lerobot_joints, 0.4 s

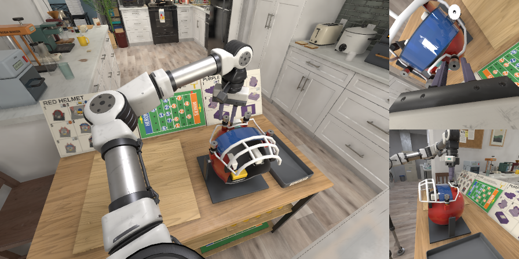R joints -7 102 78 94 77 100 131, 625 -346 322, 0 0 -100, 66 75 0, 31. Torso joints 688. Base. Head -25 43. Camera 245 -35 705, 66 -31 -68, -43 -90 0
{"j1.pos": -6.6, "j2.pos": 102.5, "j3.pos": 78.4, "j4.pos": 94.3, "j5.pos": 76.6, "j6.pos": 100.5, "j7.pos": 131.0, "grip.pos": 29, "t1.pos": 687.6, "forward.pos": 0.0, "left.pos": 0.0, "turn_left.pos": 0.0, "pan.pos": -25.4, "tilt.pos": 43.0}

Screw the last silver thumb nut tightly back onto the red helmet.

{"j1.pos": -7.3, "j2.pos": 106.5, "j3.pos": 82.2, "j4.pos": 94.2, "j5.pos": 72.8, "j6.pos": 96.5, "j7.pos": 76.2, "grip.pos": 29, "t1.pos": 687.6, "forward.pos": 0.0, "left.pos": -0.1, "turn_left.pos": 0.0, "pan.pos": -25.5, "tilt.pos": 43.0}
